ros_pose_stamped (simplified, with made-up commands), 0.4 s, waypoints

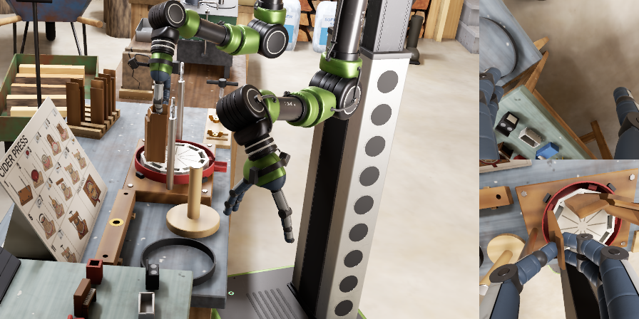R 427 -85 245, -2 -8 -100, -39 -92 8, 1, tips 0 -8 145, 12 10 146, -12 9 146. L 355 453 210, 0 0 -100, -50 86 0, 126, tips 0 75 145, 12 -74 147, -12 -74 147. Base. Camera 838 1478 905, -34 -83 -44, -93 35 8
right_pose: {position: {x: 0.4267, y: -0.0847, z: 0.2448}, orientation: {x: 0.979, y: -0.200, z: -0.001, w: 0.040}}
right_gripper: {position: 0.0007}
right_thumb: {thumb_x: 0.0000, thumb_y: -0.0084, thumb_z: 0.1446}
right_index: {index_x: 0.0115, index_y: 0.0096, index_z: 0.1462}
right_middle: {middle_x: -0.0115, middle_y: 0.0091, middle_z: 0.1464}
left_pose: {position: {x: 0.3551, y: 0.4534, z: 0.2104}, orientation: {x: 0.261, y: -0.965, z: 0.001, w: 0.003}}
left_gripper: {position: 0.1261}
left_thumb: {thumb_x: 0.0000, thumb_y: 0.0752, thumb_z: 0.1454}
left_index: {index_x: 0.0115, index_y: -0.0741, index_z: 0.1465}
left_middle: {middle_x: -0.0115, middle_y: -0.0741, middle_z: 0.1465}
base: {forward: 0.0000, left: 0.0000, turn_left: 0.000}

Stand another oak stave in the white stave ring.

right_pose: {position: {x: 0.3914, y: -0.0695, z: 0.2331}, orientation: {x: 0.982, y: -0.185, z: -0.009, w: 0.046}}
right_gripper: {position: 0.0000}
right_thumb: {thumb_x: 0.0000, thumb_y: 0.0143, thumb_z: 0.1319}
right_index: {index_x: 0.0115, index_y: -0.0097, index_z: 0.1366}
right_middle: {middle_x: -0.0115, middle_y: -0.0103, middle_z: 0.1361}
left_pose: {position: {x: 0.3553, y: 0.4529, z: 0.2106}, orientation: {x: 0.261, y: -0.965, z: 0.001, w: 0.002}}
base: {forward: 0.0002, left: 0.0001, turn_left: 0.001}
